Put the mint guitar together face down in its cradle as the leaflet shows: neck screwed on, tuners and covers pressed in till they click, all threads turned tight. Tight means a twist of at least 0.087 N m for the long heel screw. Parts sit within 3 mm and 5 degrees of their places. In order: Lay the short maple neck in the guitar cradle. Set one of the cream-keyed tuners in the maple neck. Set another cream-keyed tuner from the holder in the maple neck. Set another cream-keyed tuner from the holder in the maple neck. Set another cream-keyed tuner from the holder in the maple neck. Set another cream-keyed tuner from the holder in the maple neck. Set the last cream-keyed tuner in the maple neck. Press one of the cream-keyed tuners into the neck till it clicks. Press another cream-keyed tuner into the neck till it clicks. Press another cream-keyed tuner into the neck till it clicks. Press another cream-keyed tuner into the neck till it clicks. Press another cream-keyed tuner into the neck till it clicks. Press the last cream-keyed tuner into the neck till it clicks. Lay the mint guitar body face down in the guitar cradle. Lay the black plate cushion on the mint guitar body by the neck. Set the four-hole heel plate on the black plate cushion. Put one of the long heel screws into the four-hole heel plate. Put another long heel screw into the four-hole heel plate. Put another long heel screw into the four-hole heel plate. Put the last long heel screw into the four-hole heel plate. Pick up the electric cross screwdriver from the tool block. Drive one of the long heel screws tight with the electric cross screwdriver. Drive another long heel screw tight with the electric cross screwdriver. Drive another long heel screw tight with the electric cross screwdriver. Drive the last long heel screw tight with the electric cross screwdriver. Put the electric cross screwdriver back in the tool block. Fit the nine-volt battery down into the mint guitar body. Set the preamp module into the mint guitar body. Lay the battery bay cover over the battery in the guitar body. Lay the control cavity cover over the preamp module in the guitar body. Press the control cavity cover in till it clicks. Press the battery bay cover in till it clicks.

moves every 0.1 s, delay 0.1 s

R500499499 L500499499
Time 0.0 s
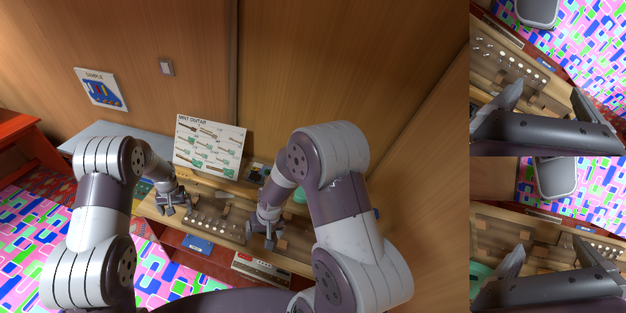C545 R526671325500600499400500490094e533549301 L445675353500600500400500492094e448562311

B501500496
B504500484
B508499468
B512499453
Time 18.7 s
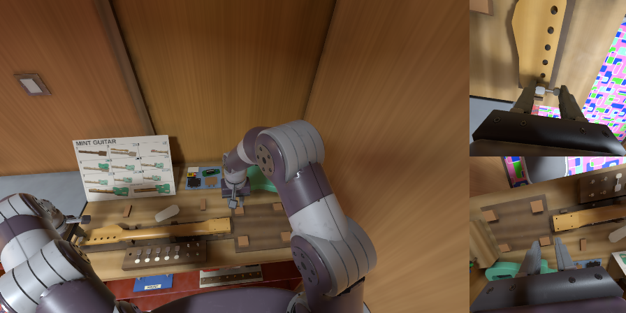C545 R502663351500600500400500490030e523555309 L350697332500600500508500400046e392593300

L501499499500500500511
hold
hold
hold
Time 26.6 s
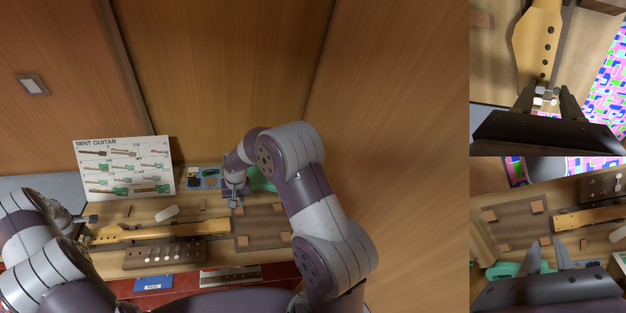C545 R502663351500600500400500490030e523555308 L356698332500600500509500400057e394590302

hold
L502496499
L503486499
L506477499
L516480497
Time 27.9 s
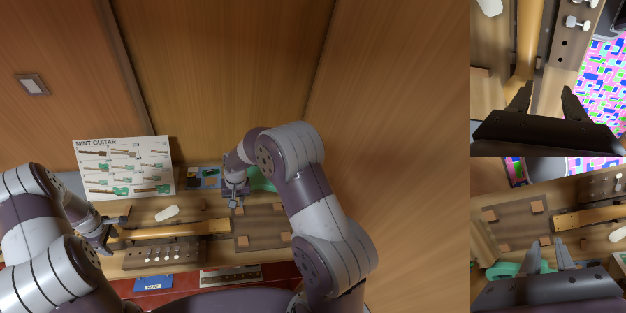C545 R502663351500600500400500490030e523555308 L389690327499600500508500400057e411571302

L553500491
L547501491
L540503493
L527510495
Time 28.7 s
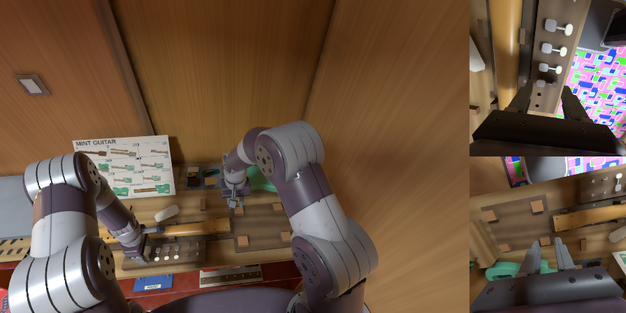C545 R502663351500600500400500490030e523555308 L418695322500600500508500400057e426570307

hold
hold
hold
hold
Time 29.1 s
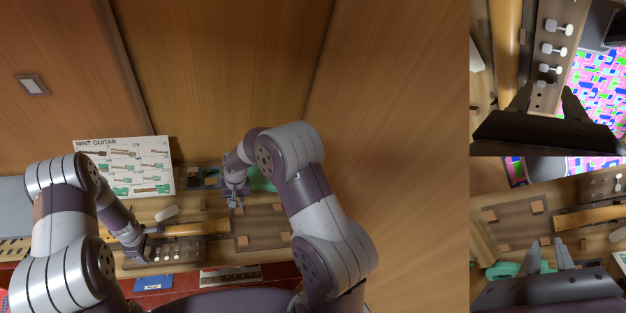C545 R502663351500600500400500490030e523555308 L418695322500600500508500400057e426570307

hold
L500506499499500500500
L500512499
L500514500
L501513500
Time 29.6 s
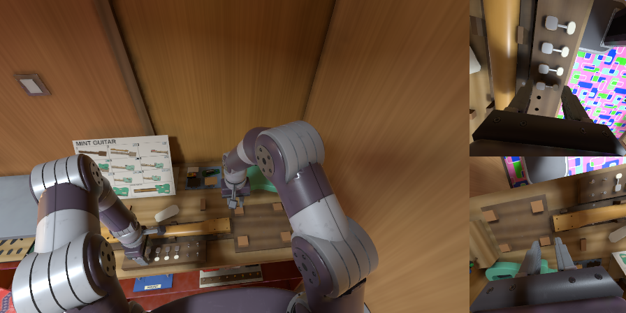C545 R502663351500600500400500490030e523555308 L418699322501600499508499400057e425572309

L501508499
hold
hold
hold
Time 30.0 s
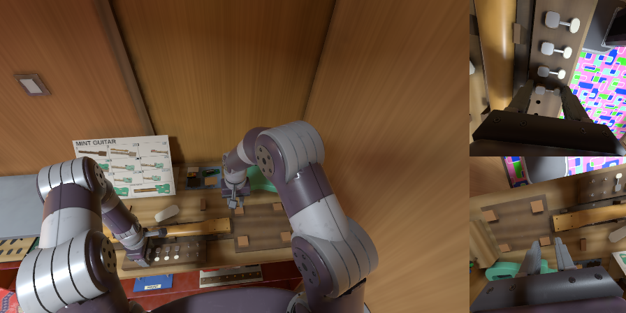C545 R502663351500600500400500490030e523555308 L418702322500600499508499400057e424576310

L500499499500500501479
hold
hold
hold
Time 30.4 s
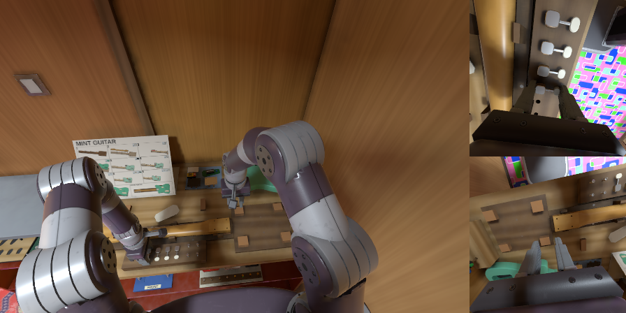C545 R502663351500600500400500490030e523555308 L418702322500600499508499400046e425576310

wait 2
L501491500
L501478500
L500469499
L498465499
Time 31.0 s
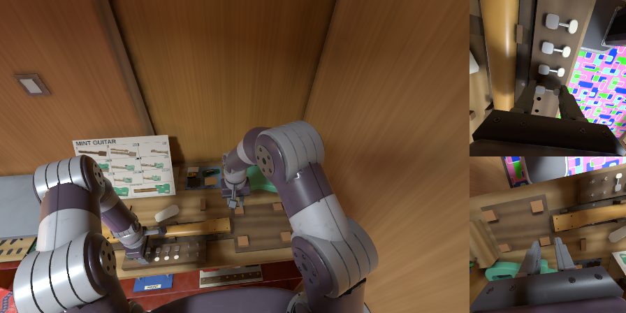C545 R502663351500600500400500490030e523555308 L418698322499600499508499400046e426572308

L490472501
L476483504
L463493507
L453498509
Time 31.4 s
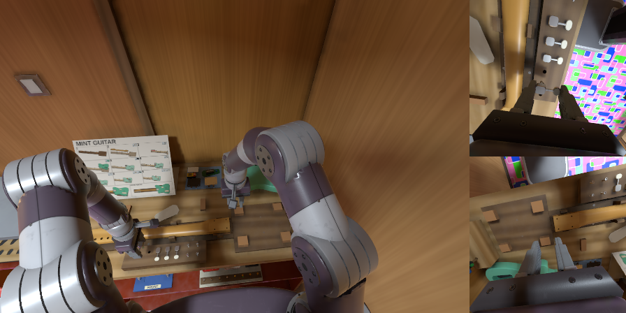C545 R502663351500600500400500490030e522555309 L412687324500600499508499400046e424564302

L447499509
L445499509501500501500
L446499510
L445499510
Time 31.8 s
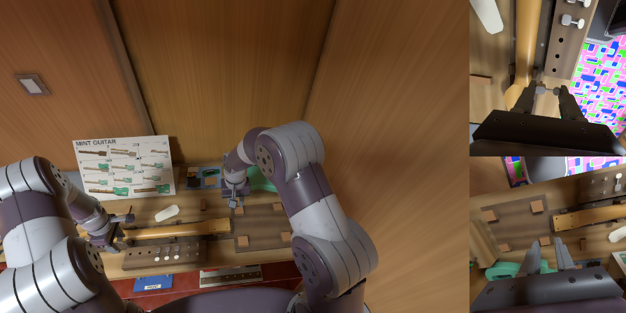C545 R502663351500600500400500490030e523555308 L391686327501600499508499400046e413568301

L448499509
L452499509
L463503507
L477509504
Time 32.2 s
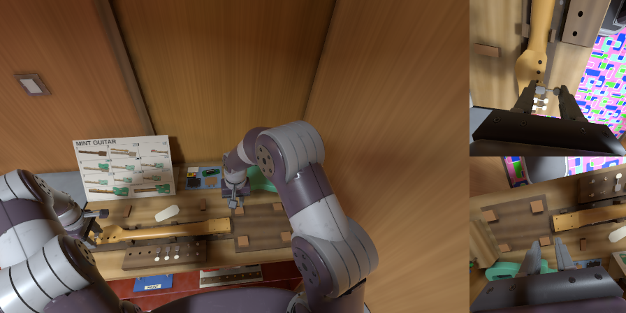C545 R502663351500600500400500490030e523555308 L369686332500600500508500400046e402576300

L490509502
L497505500
hold
hold
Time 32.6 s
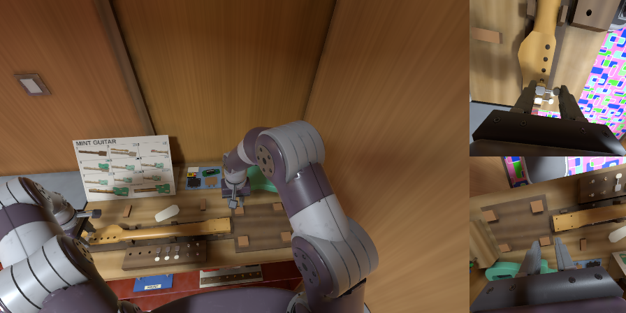C545 R502663351500600500400500490030e523555308 L362690333500600500508500400046e399581301

hold
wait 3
L502501499
L502503500
L502505500
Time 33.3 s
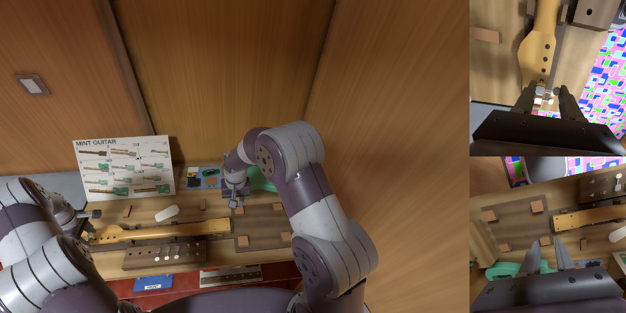C545 R502663351500600500400500490030e523555308 L362690333500600500508500400046e399582301

L501508499
L501513499
L501515499
L501510500
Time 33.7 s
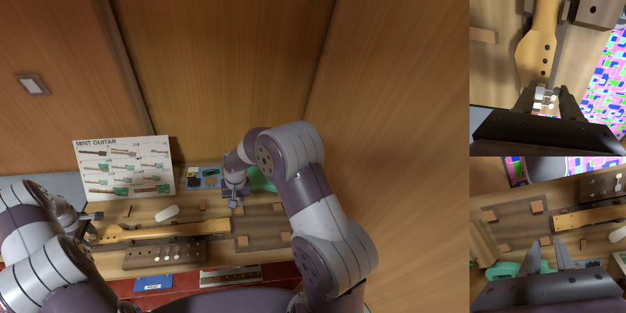C545 R502663351500600500400500490030e523555308 L362695333500600500508500400046e398585302

L502504499
hold
hold
L501498499500500500511
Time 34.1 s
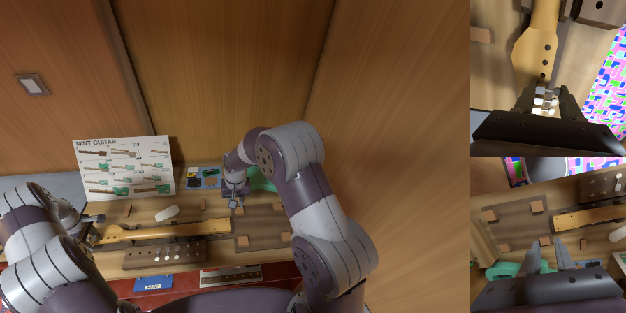C545 R502663351500600500400500490030e523555308 L362698333499600500508500400046e397587303

hold
hold
hold
L501497499
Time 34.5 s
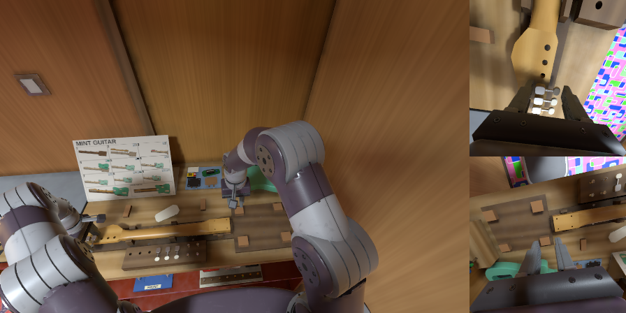C545 R502663351500600500400500490030e523555308 L362697333500600500508500400057e397587303

L503486499
L506476498
L517479497
L530488495
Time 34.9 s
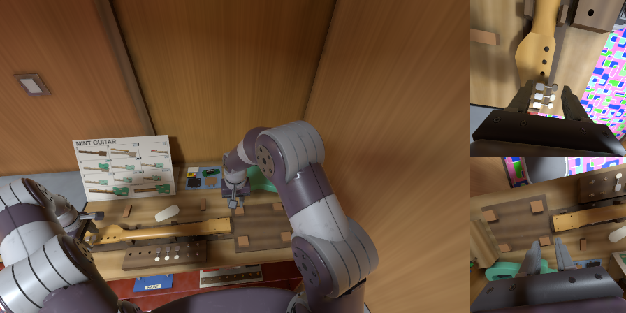C545 R502663351500600500400500490030e523555308 L364691333499600500508500400057e399583302

L542495493
L550498492
L554499491
L556500490
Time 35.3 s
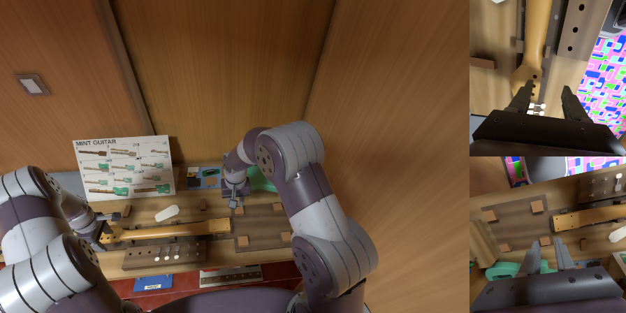C545 R502663351500600500400500490030e523555308 L379690331499600500508500400057e407574302

L556500490
L555500491
L555500491
L555500491
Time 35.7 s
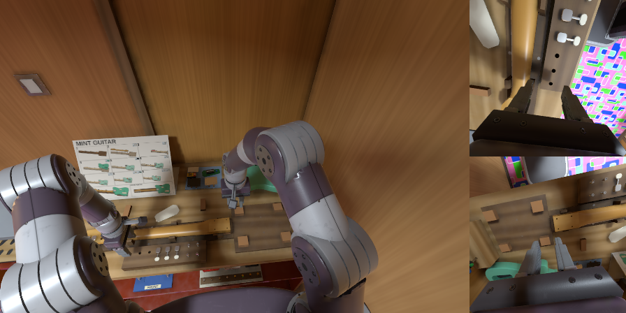C545 R502663351500600500400500490030e523555308 L406690327499600500508500400057e419568303

L550501492
L543503493
L528509495
L514515497
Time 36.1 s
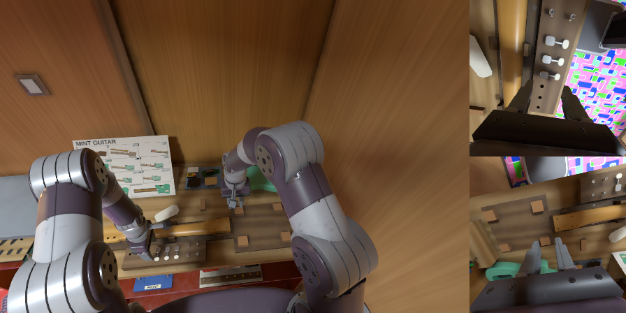C545 R502663351500600500400500490030e522555309 L425691323499600500508500400057e431566306

L505512499
L502504500
L501499499
hold
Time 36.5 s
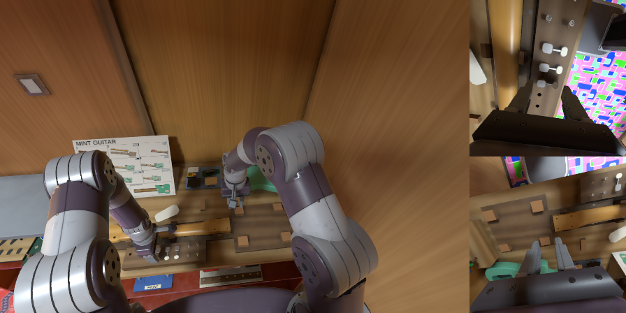C545 R502663351500600500400500490030e523555308 L427695323500600500508500400057e433569308

hold
hold
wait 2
Re500501500 L500506500e497505508
L500512500
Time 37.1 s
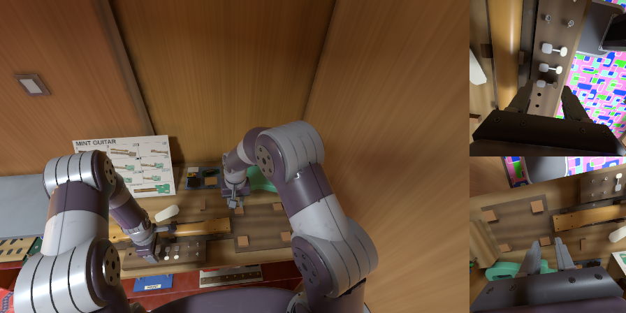C545 R502663351500600500400500490030e523555308 L427695323500600500508500400057e433569308

L500515500
L500514499
L501508499
hold
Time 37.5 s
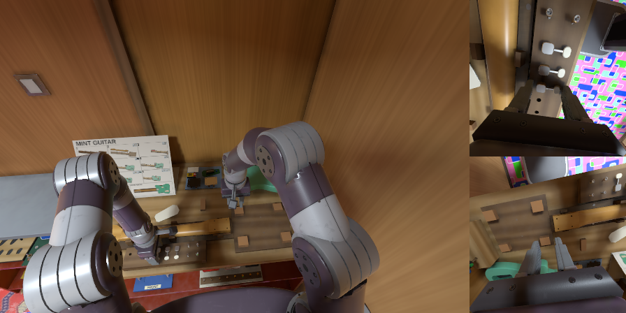C545 R502663351500600500400500490030e523555308 L427701323500600500508500400057e431575312

hold
hold
L500499499500500500479
hold
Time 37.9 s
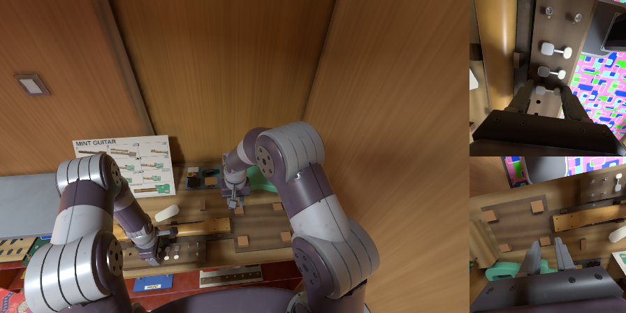C545 R502663351500600500400500490030e523555308 L427702323500600500508500400057e431575313

hold
hold
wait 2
L501497500
L501485500
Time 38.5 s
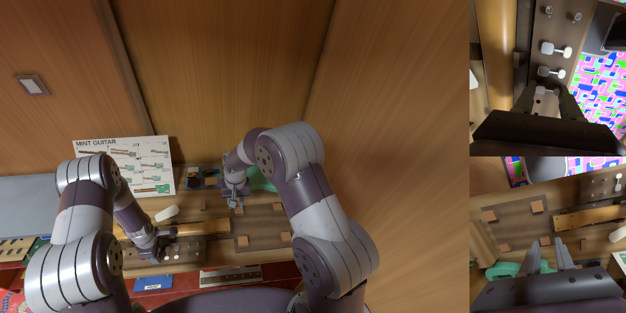C545 R502663351500600500400500490030e523555308 L427702323500600500508500400046e431575312

L501473499
L499467499
L496468499
L487478502
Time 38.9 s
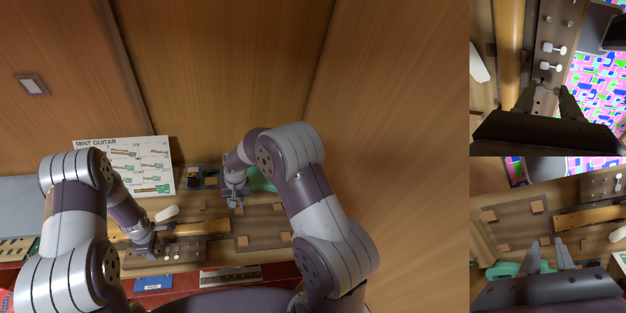C545 R502663351500600500400500490030e523555308 L426691323500600500508500400046e433567308

L476489504
L464495506
L456498507500500500500
L452499508
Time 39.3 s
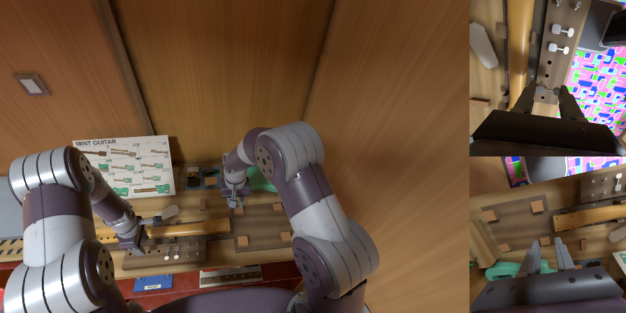C545 R502663351500600500400500490030e523555308 L414686326501600500508500400046e427563303

L451499507
L451499507
L451499508
L451499508
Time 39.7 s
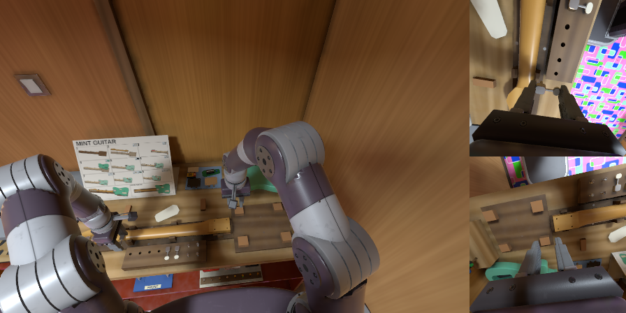C545 R502663351500600500400500490030e523555308 L393686329501600500508500400046e416567302

L452499508
L456499507
L463501506
L476506504
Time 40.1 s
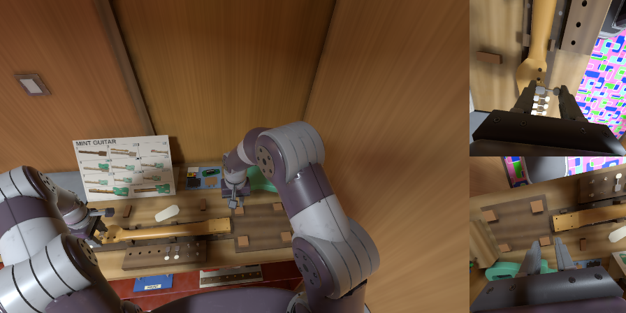C545 R502663351500600500400500490030e523555308 L374686333501600500508500400046e406574302

L488510502
L496507501
hold
L501499499
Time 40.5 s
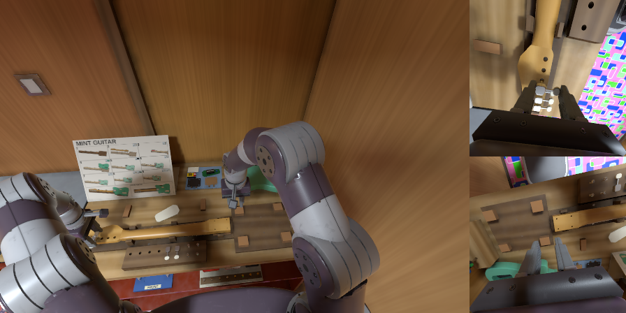C545 R502663351500600500400500490030e523555308 L368690334500600500508500400046e402579302

L501499499
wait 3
L502501499
L502503499
L501505499
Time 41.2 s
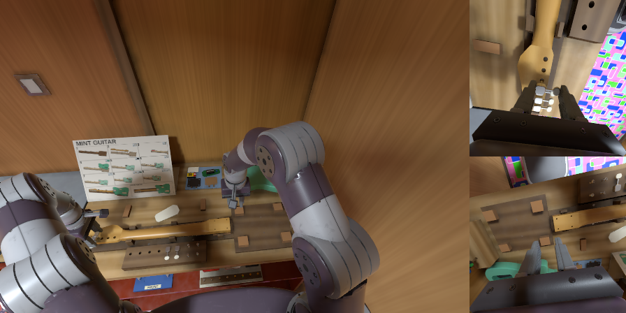C545 R502663351500600500400500490030e523555308 L368690334500600500508500400046e401579302

L501507499
L501513499
L501516500
L501511499
